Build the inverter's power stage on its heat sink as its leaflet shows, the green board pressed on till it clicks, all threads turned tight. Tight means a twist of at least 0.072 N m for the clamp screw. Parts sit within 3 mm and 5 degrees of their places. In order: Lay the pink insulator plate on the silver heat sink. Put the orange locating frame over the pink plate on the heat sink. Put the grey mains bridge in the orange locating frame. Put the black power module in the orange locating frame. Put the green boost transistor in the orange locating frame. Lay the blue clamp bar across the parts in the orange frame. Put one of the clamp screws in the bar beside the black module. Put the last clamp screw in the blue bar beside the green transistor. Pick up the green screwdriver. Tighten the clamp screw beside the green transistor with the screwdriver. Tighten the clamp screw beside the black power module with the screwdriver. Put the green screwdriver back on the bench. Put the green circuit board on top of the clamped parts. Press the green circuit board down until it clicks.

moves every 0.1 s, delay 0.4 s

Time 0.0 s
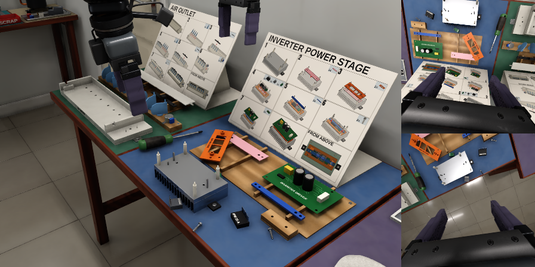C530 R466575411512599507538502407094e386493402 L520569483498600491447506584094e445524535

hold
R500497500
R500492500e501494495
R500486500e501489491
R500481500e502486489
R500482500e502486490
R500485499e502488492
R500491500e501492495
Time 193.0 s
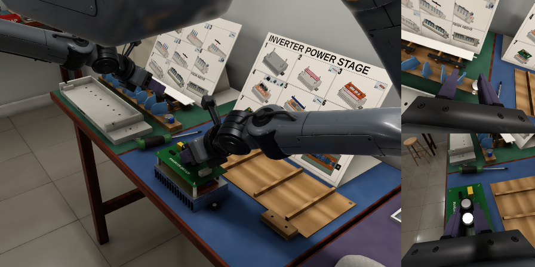C530 R490625440454564561580500560024e573554346 L465617520554564555571500430042e370544439

hold
hold
R501515499
R501512499
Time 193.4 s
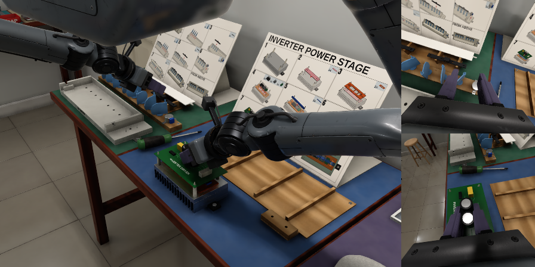C530 R490625440454564562580500560024e573555346 L465617520554564555571500430042e370544439

R501508499
R500504499
R500501499
R500499499
hold
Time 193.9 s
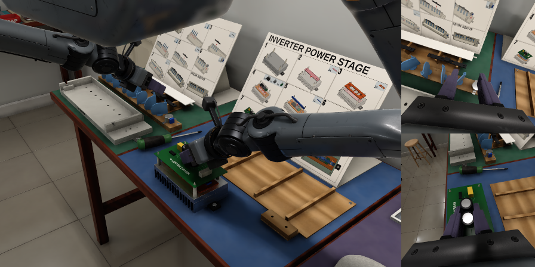C530 R490625440454563562580500560024e573555346 L465617520554564555571500430042e370544439

R500498499
hold
hold
R501499499
R501500499499499499518
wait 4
R500501500500500500500
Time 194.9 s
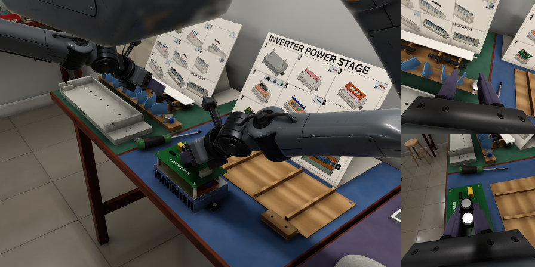C530 R490625440454563562580500560024e573554346 L465617520554564555571500430042e370544439

hold
hold
hold
R501495500
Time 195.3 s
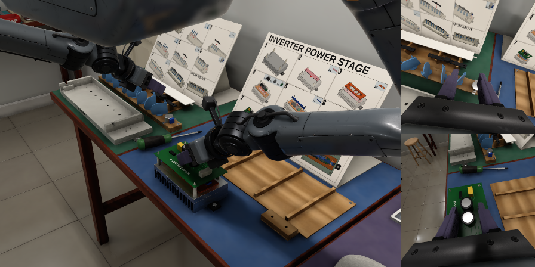C530 R490625440454564561580500560042e573554346 L465617520554564555571500430042e370544439

R501488500500500500507
R502480499
R503473496500500500521e513489498
R507468489
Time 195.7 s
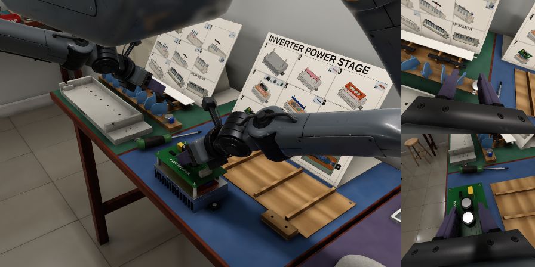C530 R490626440454564561580500560042e573554346 L465617520554564555571500430042e370544439

R513466482499500500528
R518466476
R519468475
R515476481
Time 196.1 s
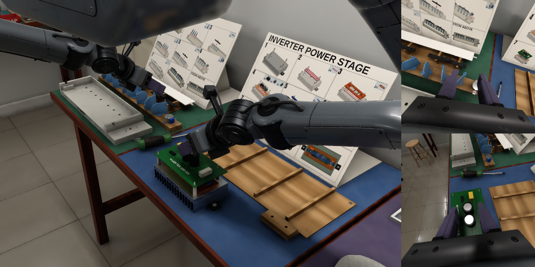C530 R491617439454564562580500560042e577551345 L465617520554564555571500430042e370544439

R509485488
R504493495
hold
R500500500
